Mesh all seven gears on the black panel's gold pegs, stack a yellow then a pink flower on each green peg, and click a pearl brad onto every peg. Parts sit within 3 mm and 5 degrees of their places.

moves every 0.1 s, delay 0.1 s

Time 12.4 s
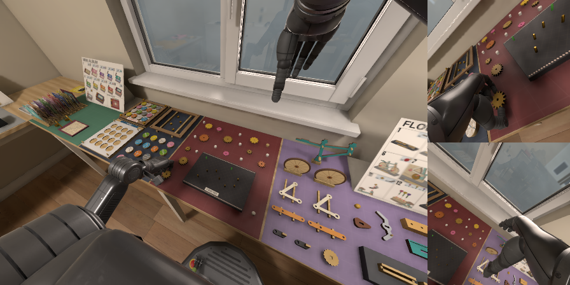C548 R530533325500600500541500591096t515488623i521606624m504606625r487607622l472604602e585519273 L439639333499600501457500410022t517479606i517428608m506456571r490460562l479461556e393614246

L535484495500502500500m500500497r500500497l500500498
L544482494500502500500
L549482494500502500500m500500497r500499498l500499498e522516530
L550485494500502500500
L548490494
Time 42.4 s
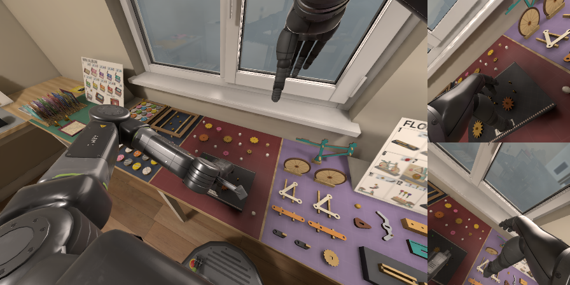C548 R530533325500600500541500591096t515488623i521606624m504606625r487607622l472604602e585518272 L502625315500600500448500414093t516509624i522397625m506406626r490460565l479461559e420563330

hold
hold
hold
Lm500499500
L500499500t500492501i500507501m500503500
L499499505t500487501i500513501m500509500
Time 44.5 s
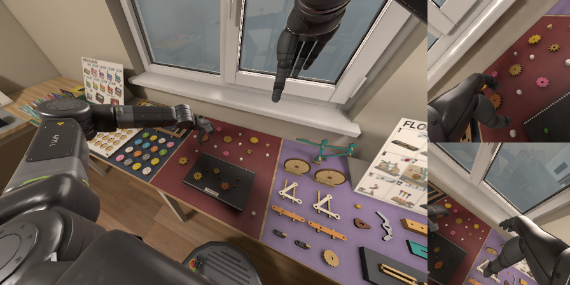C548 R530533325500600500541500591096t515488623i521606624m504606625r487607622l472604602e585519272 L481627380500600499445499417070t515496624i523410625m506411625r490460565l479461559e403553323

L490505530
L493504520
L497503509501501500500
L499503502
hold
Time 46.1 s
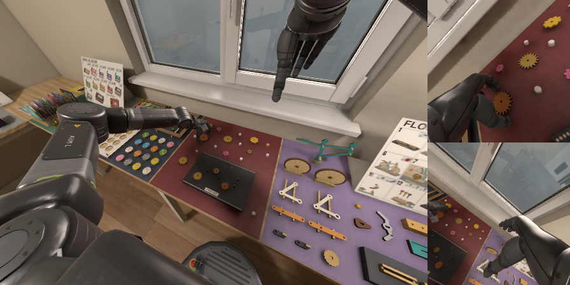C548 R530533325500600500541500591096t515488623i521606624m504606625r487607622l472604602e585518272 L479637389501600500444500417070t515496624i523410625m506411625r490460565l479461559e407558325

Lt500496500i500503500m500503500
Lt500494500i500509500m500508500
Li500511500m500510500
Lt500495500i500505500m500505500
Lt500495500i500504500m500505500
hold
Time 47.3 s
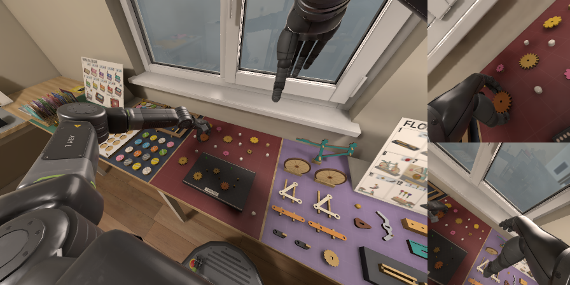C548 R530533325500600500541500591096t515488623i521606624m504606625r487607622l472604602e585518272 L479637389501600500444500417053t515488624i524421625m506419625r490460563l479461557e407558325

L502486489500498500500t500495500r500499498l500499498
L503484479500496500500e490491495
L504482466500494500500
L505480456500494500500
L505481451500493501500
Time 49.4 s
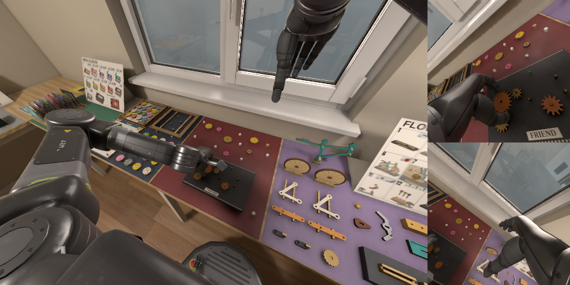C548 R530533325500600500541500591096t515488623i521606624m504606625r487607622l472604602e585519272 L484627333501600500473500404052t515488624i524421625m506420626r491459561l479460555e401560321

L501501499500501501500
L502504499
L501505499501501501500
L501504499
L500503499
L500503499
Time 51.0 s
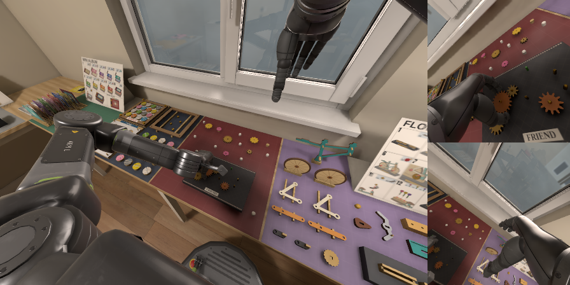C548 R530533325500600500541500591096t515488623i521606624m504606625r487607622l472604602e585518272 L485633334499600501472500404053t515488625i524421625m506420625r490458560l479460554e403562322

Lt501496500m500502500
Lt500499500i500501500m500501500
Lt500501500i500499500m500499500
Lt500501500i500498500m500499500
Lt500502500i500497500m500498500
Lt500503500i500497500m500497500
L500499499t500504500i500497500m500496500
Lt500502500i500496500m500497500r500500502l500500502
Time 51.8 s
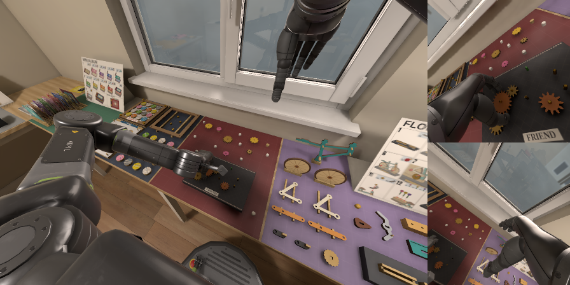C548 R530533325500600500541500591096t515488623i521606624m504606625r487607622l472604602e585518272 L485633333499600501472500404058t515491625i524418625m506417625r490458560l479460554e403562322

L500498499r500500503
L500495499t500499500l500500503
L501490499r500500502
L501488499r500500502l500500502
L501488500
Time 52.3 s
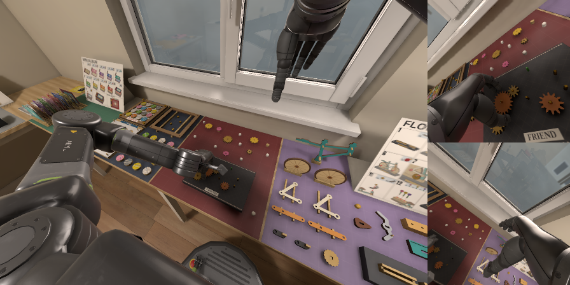C548 R530533325500600500541500591096t515488623i521606624m504606625r487607622l472604602e585518272 L485631334499600501472500404062t515492625i524415625m506415625r490458563l478460558e403560322

L505488508500502500500r500500502
L511489519500504500500r500501501l501501501
L517490532500506500500r500501501
L522492541500507500500r500501501e513490509
L524494546500508500500e517491510
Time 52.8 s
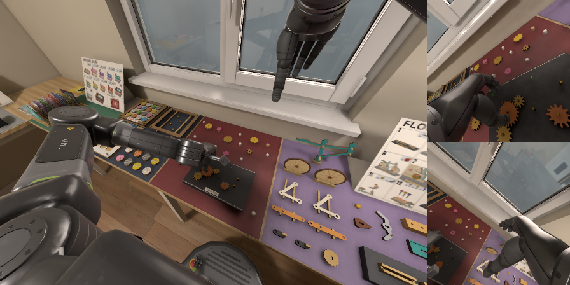C548 R530533325500600500541500591096t515488623i521606624m504606625r487607622l472604602e585519272 L489626343499600500466500406062t515492625i524415625m506415625r490459565l479461559e405557324

L524497546500508500500e521493511
L524501546500507499500
L524505546501507499500
L524508545501507500500
L524509544501508500500
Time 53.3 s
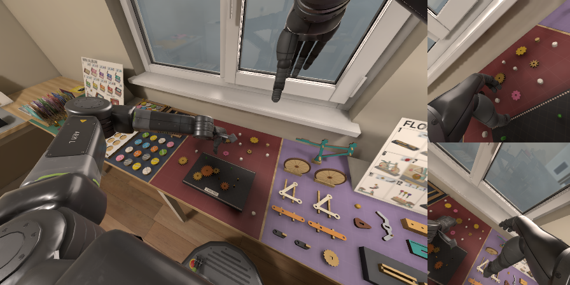C548 R530533325500600500541500591096t515488623i521606624m504606625r487607622l472604602e585518272 L501627366500600500454500411062t515492625i524415625m506415625r490460566l479461559e417556329

L522509541501508499500e530503509
L519509536501507499500
L514507527501506500500
L509506517501505500500
L505504508501503500500
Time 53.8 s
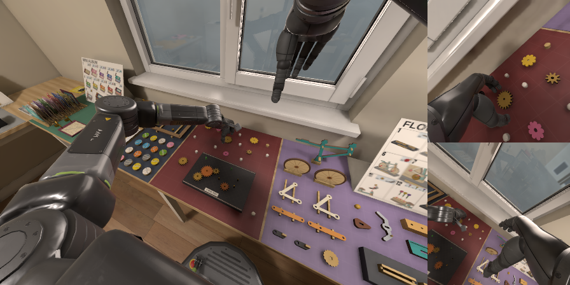C548 R530533325500600500541500591096t515488623i521606624m504606625r487607622l472604602e585519272 L510631383500600500445500417062t515492625i524415625m506415625r490460566l479461559e428558332

L502503502500502500500
L500502499
hold
hold
hold
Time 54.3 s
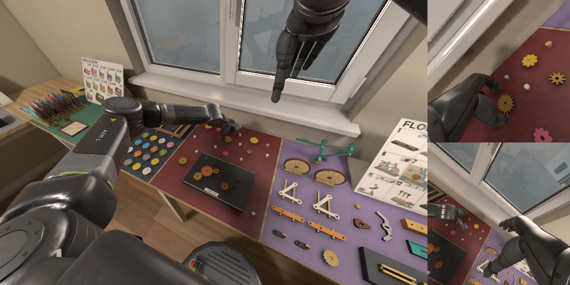C548 R530533325500600500541500591096t515488623i521606624m504606625r487607622l472604602e585519272 L511633385500600500442500419062t515492625i524415625m506415625r490460566l479461559e430559333

L501505498
L501512498501500499500
L501513498
L500509499
hold
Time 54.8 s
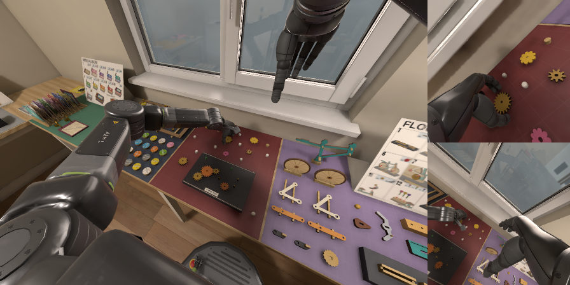C548 R530533325500600500541500591096t515488623i521606624m504606625r487607622l472604602e585519272 L511638385500600501442501419062t515492625i524415625m506415625r490460566l479461559e430562332

L500500499
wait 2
Lt500495500i500505500m500505500
Lt500491500
Lt500496500i500505500m500505500
Lt500496500i500505500m500505500
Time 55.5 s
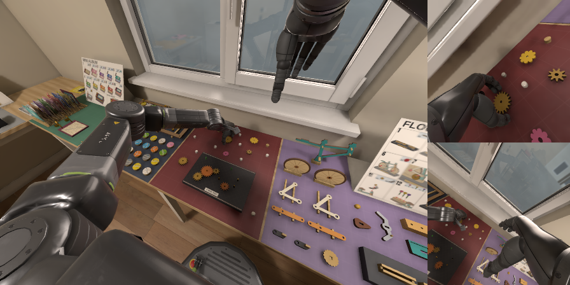C548 R530533325500600500541500591096t515488623i521606624m504606625r487607622l472604602e585519272 L511638385500600500442501419056t515490625i524419625m506419625r490460566l479461559e430562333

Lt500496500m500505500
Li500503500
hold
Lt500495500
hold
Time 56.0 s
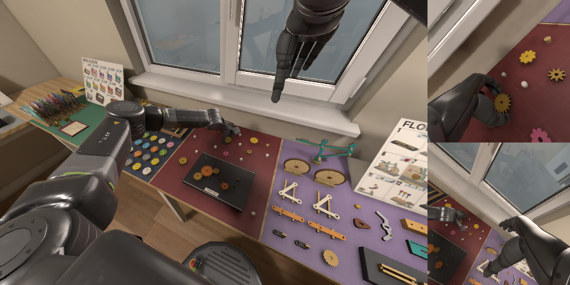C548 R530533325500600500541500591096t515488623i521606624m504606625r487607622l472604602e585519272 L511638385500600500442500419051t515490625i524423626m506424625r490460566l479461559e430562333

hold
L500496499t500498500i500501500m500501500
L500491498t500494499i499503499m500503499r500500498l500500499
L498486489i499504499r500500497l500500497
L496483477t500495500m500503500e484489498
L493482462t500495500m500503500r500500497e478489496
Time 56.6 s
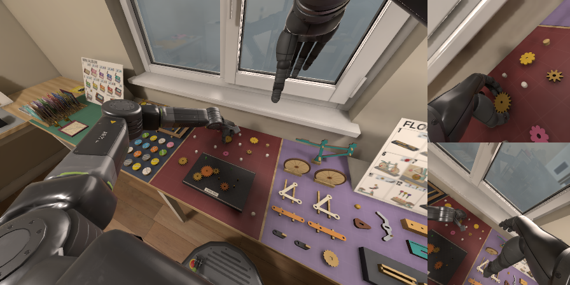C548 R530533325500600500541500591096t515488623i521606624m504606625r487607622l472604602e585518272 L510634381501600501442501419048t515488624i523425625m506425625r490460563l478461557e426559332

L490483451i500503500l501499498e474491494
L488485445r500499498e473494492
L488487443
L489488444
L489491442
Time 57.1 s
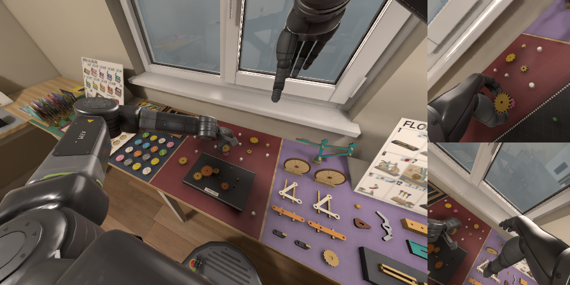C548 R530533325500600500541500591096t515488623i521606624m504606625r487607622l472604602e585518272 L505627359501600501442502419047t515487625i524425625m506426625r490459561l479460555e416557329

L488494442e484502493
L488496443e489501495
L489498447
L491501453499501501500
L493502464
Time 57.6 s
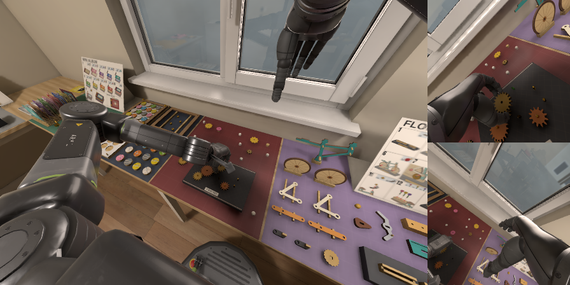C548 R530533325500600500541500591096t515488623i521606624m504606625r487607622l472604602e585518272 L499625330501600501442501419047t515487625i524425625m506426625r490459561l479460555e408558326

L495502476
L497502487
L499503494
hold
hold
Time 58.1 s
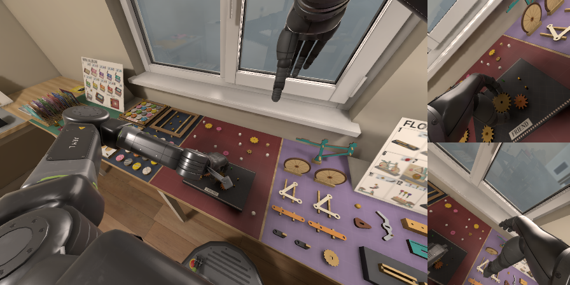C548 R530533325500600500541500591096t515488623i521606624m504606625r487607622l472604602e585518272 L497627324500600500441501419047t515487625i524425625m506426625r490459561l479460555e408561325

L501499499
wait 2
L501500501500499500500
L502501502
L502502501500499500500
L501503500
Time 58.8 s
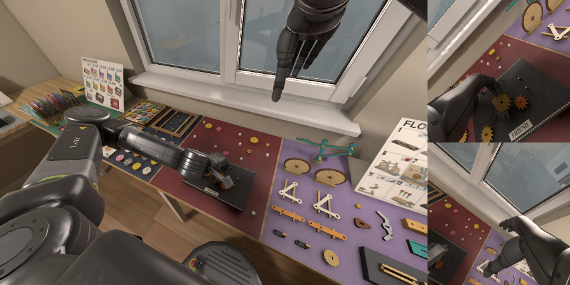C548 R530533325500600500541500591096t515488623i521606624m504606625r487607622l472604602e585518272 L498627324500600500442500419047t515487625i524425625m506426625r490459561l479460555e409561326

L500503499
L500503499
L500503498
L501503498
hold
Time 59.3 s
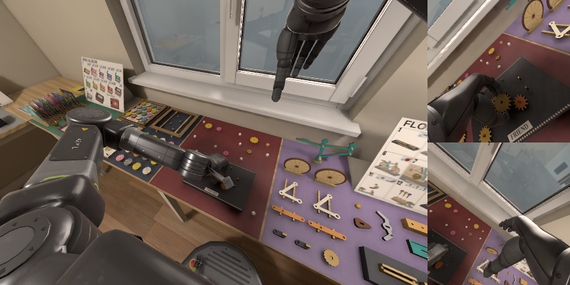C548 R530533325500600500541500591096t515488623i521606624m504606625r487607622l472604602e585518272 L498629324500600500442500418047t515487625i524425625m506426625r490459561l479460555e409562326

hold
L500499499
hold
hold
L501503499
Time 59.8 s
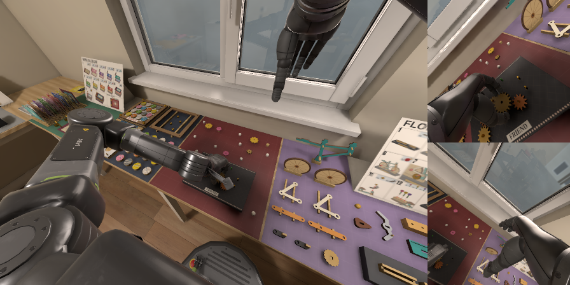C548 R530533325500600500541500591096t515488623i521606624m504606625r487607622l472604602e585518272 L498630324500600500442500418047t515487625i524425625m506426625r490459561l479460555e409562326

L501506499e503501501
L500507499
L500504499
L500502499
hold
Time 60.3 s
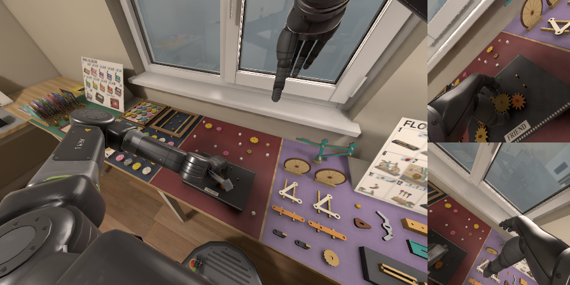C548 R530533325500600500541500591096t515488623i521606624m504606625r487607622l472604602e585518272 L498632324500600500442500418047t515487625i524425625m506426625r490459561l479460555e409563326

hold
Lt501496500i500502500r500500499l500500499
Lt500499500i500501500m500501500l500500499
Lt500501500i500499500m500499500r500500501l500500501
Lt500501500i500499500m500498500r500500501l500500501
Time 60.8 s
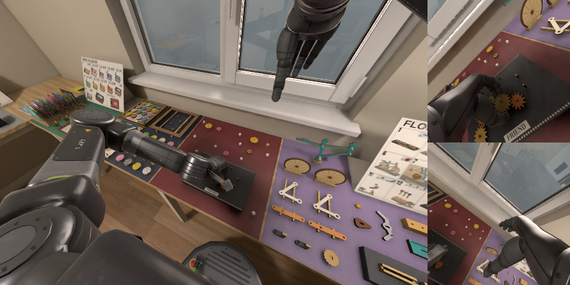C548 R530533325500600500541500591096t515488623i521606624m504606625r487607622l472604602e585518272 L498633324500600500442500418048t515488625i524424625m506426625r490459560l479460554e409563326

Lt500502500i500498500m500497500
Lt500503500i500497500m500497500
Lt500504500i500494500m500495500
Lt500501500m500494500r500500502l500500502
Lt500499500l501501503
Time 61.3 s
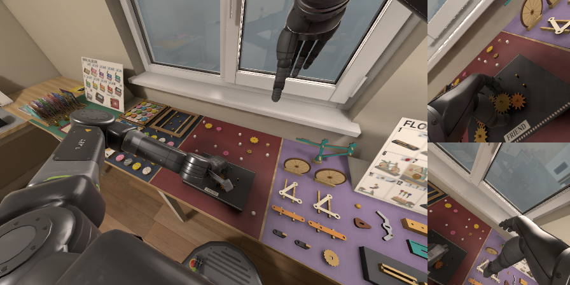C548 R530533325500600500541500591096t515488623i521606624m504606625r487607622l472604602e585518272 L498633324500600500442500418058t515492625i524419625m506420625r490459562l478460556e410563326

Lt500498500r500500502
Lt500498500r500500502l500501502
L501495499r500500502
L501491499l500500501
L501488499r500500501
L499488500500499500500
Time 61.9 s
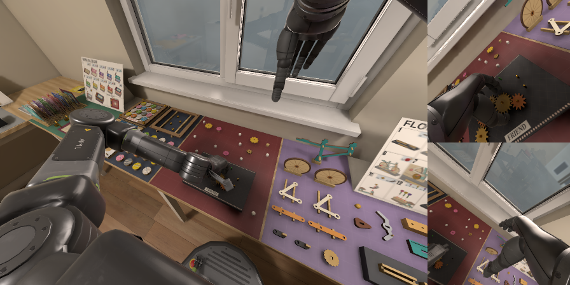C548 R530533325500600500541500591096t515488623i521606624m504606625r487607622l472604602e585518272 L498631324500600500442500419057t515490625i524418625m506417625r490459565l478461559e409562326

L490488505500498500500
L480488511500497500500
L467490519500496500500
L458493525500495500500e457485472
L452495528500494500500
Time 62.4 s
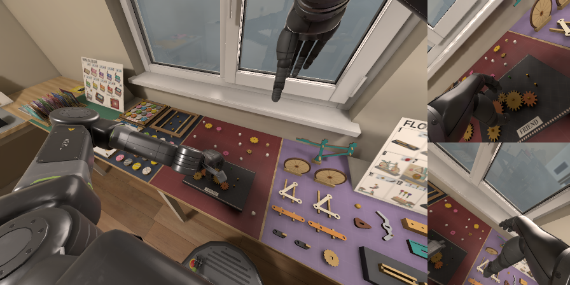C548 R530533325500600500541500591096t515488623i521606624m504606625r487607622l472604602e585518272 L491626329500600500445500416057t515490625i524418625m506417625r490459565l479461559e401559321

L452497528500494500500
L453504528500494500500
L454509528500494501500
L457512525500495501500
L462512522501495500500
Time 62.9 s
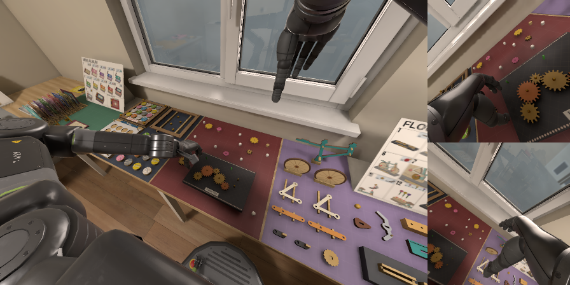C548 R530533325500600500541500591096t515488623i521606624m504606625r487607622l472604602e586519272 L468627343500600500454500411057t515490625i524418625m506417625r490459565l479461559e382555306

L472510516501495500500
L482507511500496500500
L492504505500497500500
L497503501
hold
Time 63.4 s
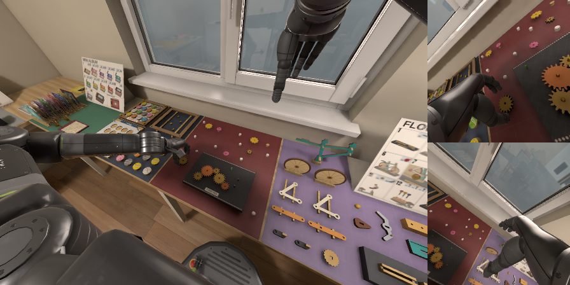C548 R530533325500600500541500591096t515488623i521606624m504606625r487607622l472604602e586519272 L455632351500600500460500408057t515490625i524418625m506417625r490459565l479461559e378554299

L501500499
hold
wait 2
L500506499
L500512499
L500513499
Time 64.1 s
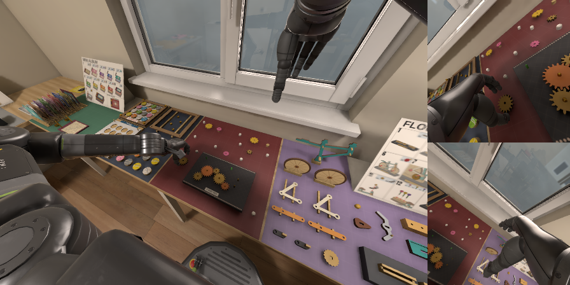C548 R530533325500600500541500591096t515488623i521606624m504606625r487607622l472604602e586519272 L455634351500600500461500408057t515490625i524418625m506417625r490459565l479461559e378555300

L500508499500500501500
L501504499
hold
hold
L500500499
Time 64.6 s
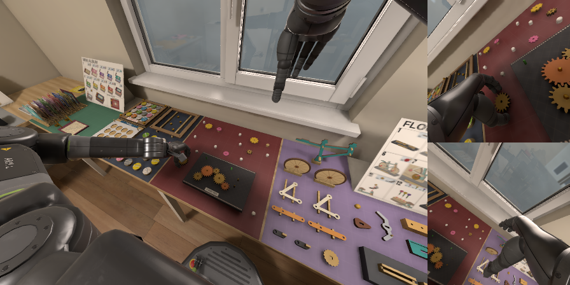C548 R530533325500600500541500591096t515488623i521606624m504606625r487607622l472604602e586519272 L455638352499600500461500408057t515490625i524418625m506417625r490459565l479461559e379556301

hold
Lt500495500i500505500m500505500
Lt500490500
Li500505500
Lt500495500i500505500m500505500
Lt500496500i500505500m500505500
Lt500496500
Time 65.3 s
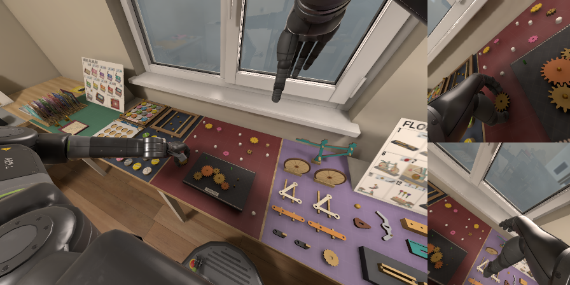C548 R530533325500600500541500591096t515488623i521606624m504606625r487607622l472604602e586519272 L455638351499600500460500408047t515485625i524424625m506423625r490459565l479461559e379556301

Lt500495500
hold
Lt501497499
Lt501493499i499503500m500503500r500500499l500500499
L500498500r500500497l500500497
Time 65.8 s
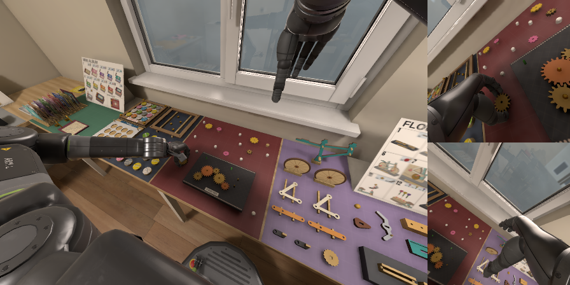C548 R530533325500600500541500591096t515488623i521606624m504606625r487607622l472604602e586519272 L455638351500600500460500408043t515485625i524426625m506426625r490459565l479461559e379556301

L500494499500500500500m500503499
L504488497500499500500t500494499i499504499r500500497
L512482492500496500500r500500497l501499498
L523479485500493500500e510497513
L534478479500491500500
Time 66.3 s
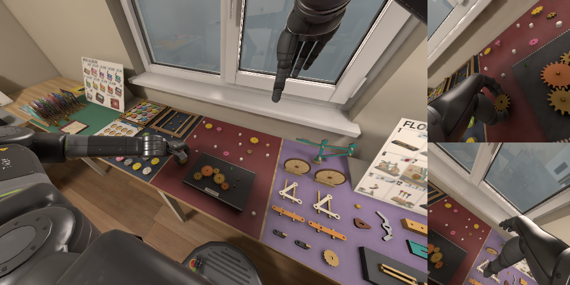C548 R530533325500600500541500591096t515488623i521606624m504606625r487607622l472604602e586519272 L457633350500600500464500407041t515484624i524427625m506428625r490459561l479460556e380555303

L541479475500490500500
L545482472500490500500
L545487471500490500500
L545492471500490501500e553509541
L546496471500490501500e561510540
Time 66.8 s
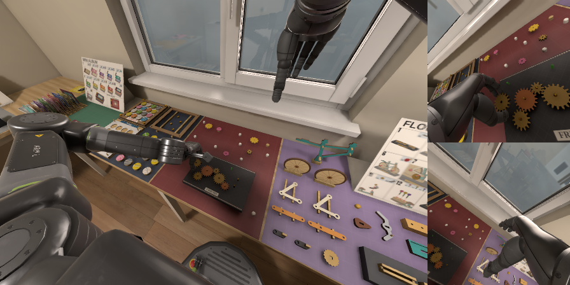C548 R530533325500600500541500591096t515488623i521606624m504606625r487607622l472604602e585519272 L475625338500600500478500402041t515484624i524427625m506428625r490459560l479460555e393557316

L547498470500490501500e568513536
L547499470500490500500e572517528
L546501470500490500500e572518521
L545501472500490500500e571518513
L541502474500490500500e568510508
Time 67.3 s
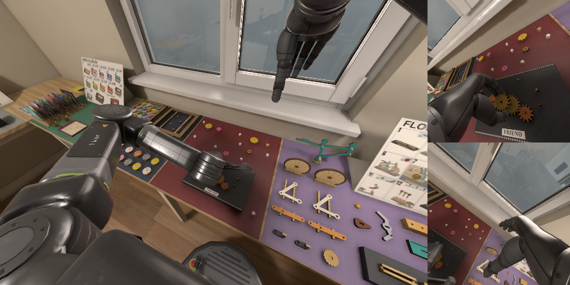C548 R530533325500600500541500591096t515488623i521606624m504606625r487607622l472604602e585519272 L497625324500600500495500400041t515484624i524427625m506428625r490459560l479460555e426564331

L533502478500490500500e558499504
L523502484500492500500e545491502
L514501491500495500500e528489501
L506503495500497500500e515491501
L501502499e505494500
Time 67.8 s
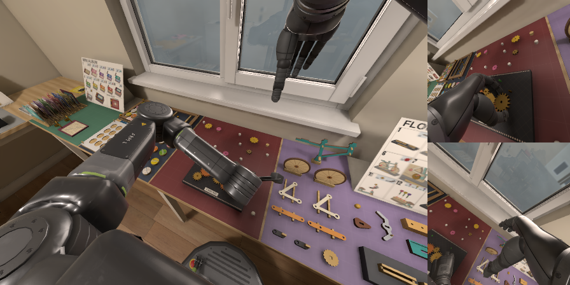C548 R530533325500600500541500591096t515488623i521606624m504606625r487607622l472604602e584518272 L512626315500600500510500401041t515484624i524427625m506428625r490459560l479460555e452563333

Le501497500
hold
hold
hold
L500502500e501498500
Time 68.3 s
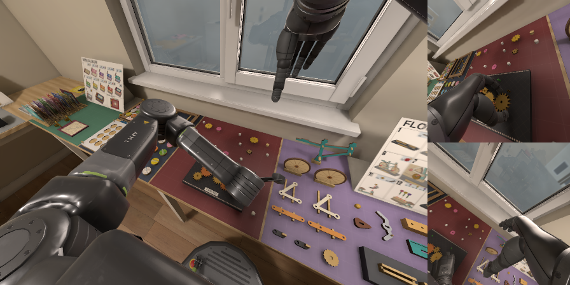C548 R530533325500600500541500591096t515488623i521606624m504606625r487607622l472604602e585518272 L512627315500600500511500401041t515484624i524427625m506428625r490459560l479460555e453562333

L500504500500499500500e503495500
L500505500t499494500i500503500r499499499l500500499e504494500
L501503500e505493500
L500503500
L500502499
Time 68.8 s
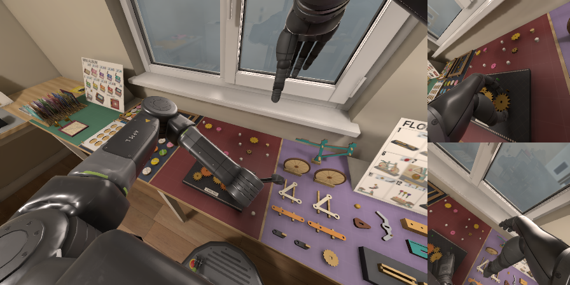C548 R530533325500600500541500591096t515488623i521606624m504606625r487607622l472604602e585519272 L512629315500600500512500401041t513483625i524427626m506428625r490459560l479460554e454560334

L499502498
hold
hold
hold
L500503499500499500500t502495499
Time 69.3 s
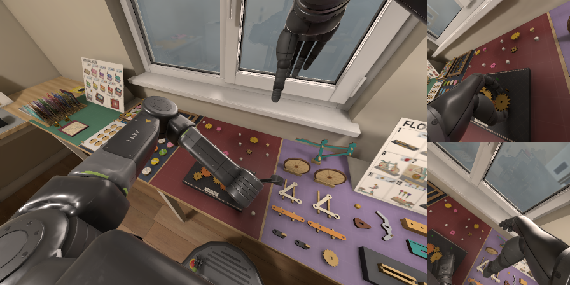C548 R530533325500600500541500591096t515488623i521606624m504606625r487607622l472604602e585518272 L512630315500600500512500401041t513483625i524427626m506428625r490459560l479460554e454560333

L500506499500498500500
L500507499500498500500
L500505500
hold
L500501499
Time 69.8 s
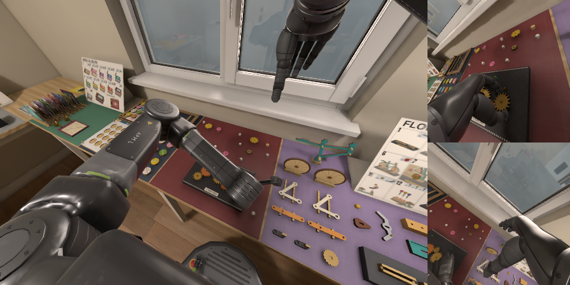C548 R530533325500600500541500591096t515488623i521606624m504606625r487607622l472604602e585518272 L512633315500600500514500401041t515483624i524427626m506428625r490459560l479460554e455563333

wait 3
Lt500497500i500502500m500501500
Lt501500500i500501500m500501500
Lt500501500i500499500m500499500
Lt500502500i500498500m500498500
Lt500502500i500497500m500497500
Lt500503500i500497500m500497500
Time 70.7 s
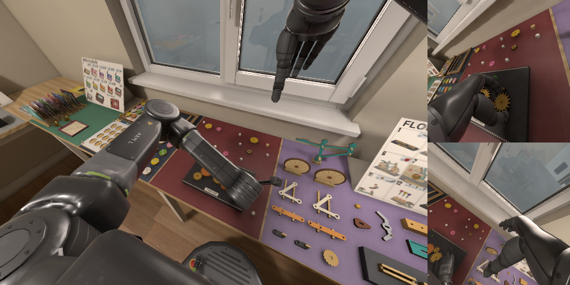C548 R530533325500600500541500591096t515488623i521606624m504606625r487607622l472604602e585518272 L512633315500600500514500401044t515485624i524426626m506426625r490459560l479460554e455563333

Li500496500m500497500
Lt500501500i500496500
hold
Lt500499500
L500496499
L500491499
L500487499i499499500m500499500r500500502l500500502
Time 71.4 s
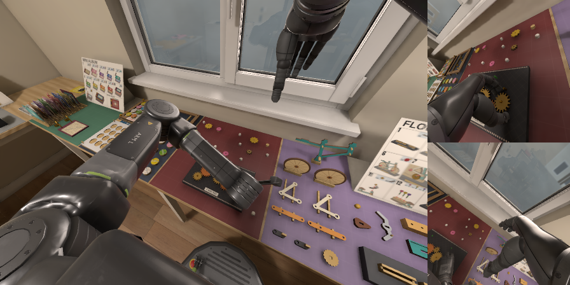C548 R530533325500600500541500591096t515488623i521606624m504606625r487607622l472604602e585518272 L512632315500600500514500401050t515487624i524420626m506423625r490459560l479460554e455562333

L500485499i499500500m500498500r500502503l500501503
L500485500r500502503l500501504e501488501
L500487500r500501503l501501503e502484502
L500491499e503487501
Lr500500502l501500502
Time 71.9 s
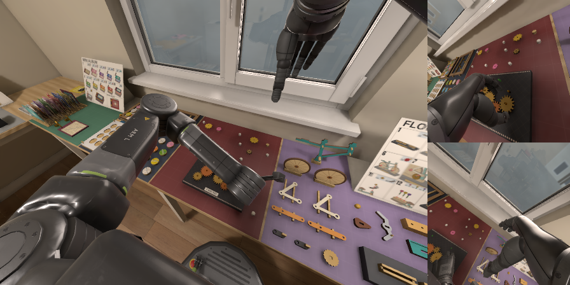C548 R530533325500600500541500591096t515488623i521606624m504606625r487607622l472604602e585518272 L512626315500600500514500401051t515486624i524420626m506421625r490460564l478461558e455556334

Lr500500502
Ll500500501
Lr500499501
hold
Lt500502501i499496501m500504498
Lt500510501i497488501m499517489
Lt501519500i495483500m499530471
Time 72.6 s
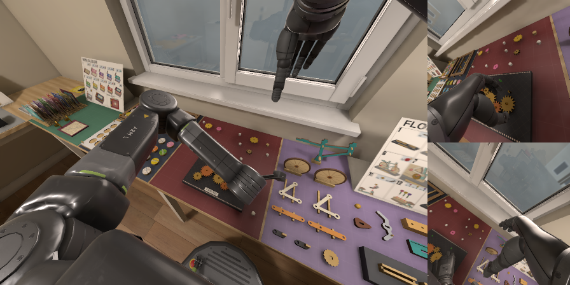C548 R530533325500600500541500591096t515488623i521606624m504606625r487607622l472604602e585518272 L512625315500600500514500401052t515488625i523418626m506423624r490460566l479461560e455556334

Lt500522498i494479497m500530458
Lt500517498i494485497m501516464
Lt500509498i498492498m501506479
Li498498499m501501492
Lm500501496
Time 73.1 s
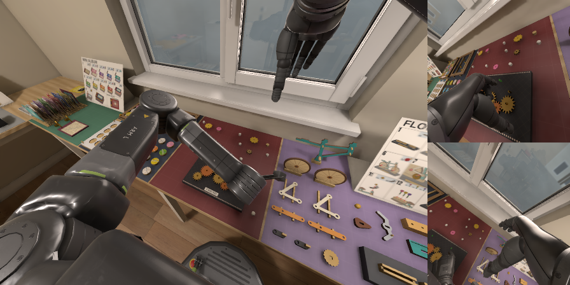C548 R530533325500600500541500591096t515488623i521606624m504606625r487607622l472604602e585518272 L512625315500600500514500401072t515512623i516395624m506456577r490460566l479461560e455556334

L500498500t500492502i499502501
L502498504500501500500t500486501i500507501m500500499
L505498510500503500500t500485500i500512501
L509498519500504500500t500489496i500513498
L513497527500504500500t500491491i500512492
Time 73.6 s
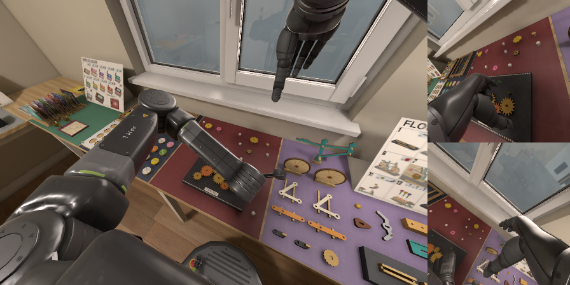C548 R530533325500600500541500591096t515488623i521606624m504606625r487607622l472604602e585518272 L513625318500600500512500401052t515498624i515406626m506456574r490460566l479461560e453555334

L516496534500504500500t501488484i500512485e494490501
L518497538501505500500t501490486i501511485e498491500
L519498540501505499500t501490491i501509490e498492500
L519500539500505499500t499495499i500503500m500500499r500500499l500500499
L519501539500505500500t500500499i500499499m500501500r500501500l501500500
